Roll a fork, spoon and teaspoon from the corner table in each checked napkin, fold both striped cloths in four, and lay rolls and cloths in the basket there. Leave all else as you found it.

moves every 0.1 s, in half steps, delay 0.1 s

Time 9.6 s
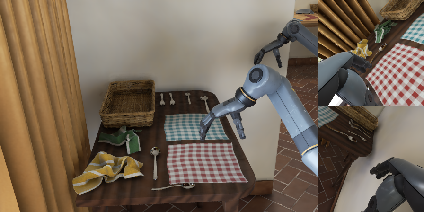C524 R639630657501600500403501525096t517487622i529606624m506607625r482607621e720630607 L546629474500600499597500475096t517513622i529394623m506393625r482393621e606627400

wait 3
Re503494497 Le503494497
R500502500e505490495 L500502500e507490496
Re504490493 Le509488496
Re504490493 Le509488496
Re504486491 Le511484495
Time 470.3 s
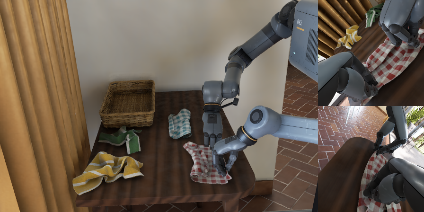C524 R546663508500600501484501401000t512548622i523544623m506545570r487540561e590605609 L547659471500600499597500476000t516461624i524449625m506451625r487453621e633592402

Rm500500497
Rm500500497r500501498
R500498500m500500497
R500496500m500500497r500501499
Rr500501499
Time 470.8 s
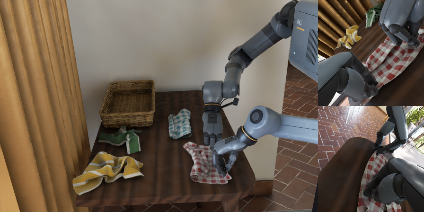C524 R546663508500600501484501401000t512548622i523544623m506546567r487541557e590605609 L547659471500600499597500476000t516461624i524449625m506451625r487453621e633592402

R500496500t507517493m500500498r500501499
R500496500m500499498
R500496500
Rm500499498
hold
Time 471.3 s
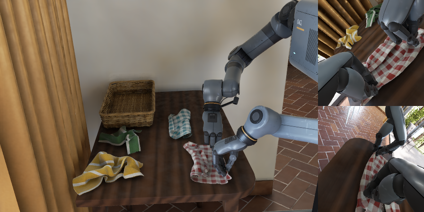C524 R546662508500600501484501401000t512548622i523544623m506546565r486543556e589604609 L547659471500600499597500476000t516461624i524449625m506451625r487453621e633592402

Rt505495501i501506502m500498501r500499503
Rt504495501m500498505r500498506
Rm500498507r500498507
Rt503500500i500501501
Rt503501499m500500502r500500501
Rt503500500m500501499
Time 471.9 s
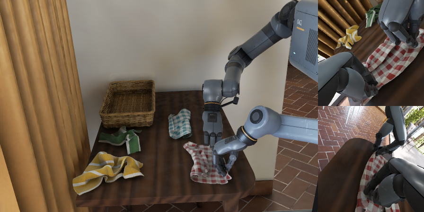C524 R546662508500600501484501401000t512545622i523547624m506543572r487540564e589604610 L547659471500600499597500476000t516461624i524449625m506451625r487453621e633592402

Rt503496501i501505502m500501500r500500501
Rt503497501m500500502r500500502
Rm500500503r500500502
Rt502502499i500501500m500500501r500501500
Ri500497499m500500498r500500498
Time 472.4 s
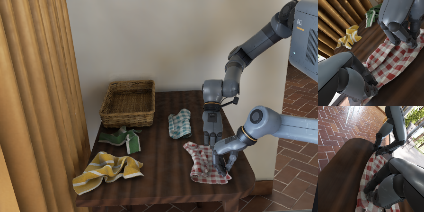C524 R546662508500600501484501401000t513542623i524551625m506544573r487540565e589604610 L547659471500600499597500476000t516461624i524449625m506451625r487453621e633592402

Rt501505498i499495498m500500497r500500497
Rt502502499i500497499m500500497r500500497
Rm500500498
R502498502
R506492501t501502500m500500499
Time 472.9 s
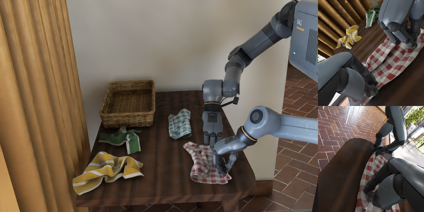C524 R546662508500600501484501401000t513543622i524550625m506544570r487541561e589604610 L547659471500600499597500476000t516461624i524449625m506451625r487453621e633592402

R508488501
R510486499
R512486499
R512486501
R508488501
